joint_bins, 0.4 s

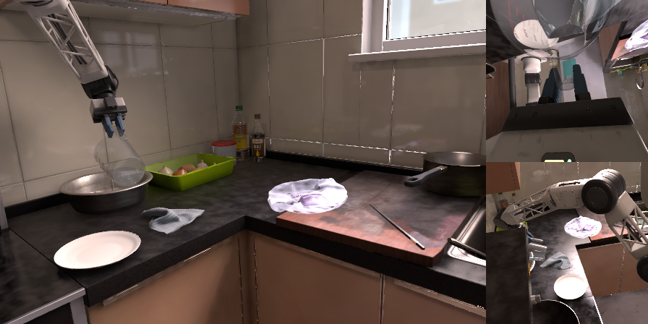R joints -49 27 8 83 -18 96 -26, 627 614 273, -12 -60 -79, 98 -19 0, 22. Camera 92 -402 413, 71 66 -23, 67 -74 -5

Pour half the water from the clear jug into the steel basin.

127 131 128 125 126 134 128 0
